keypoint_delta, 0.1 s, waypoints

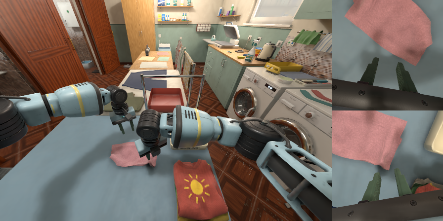R -59 455 254, -4 100 8, 87 -1 49, 30. L -204 453 394, 5 100 -8, -89 0 -45, 39. Base. Head 0 39. Camera 1349, 0 63 78, 100 0 0

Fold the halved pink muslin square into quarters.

R502499511502500491494501503 L477501494506499499493500504 B500501500 E500500
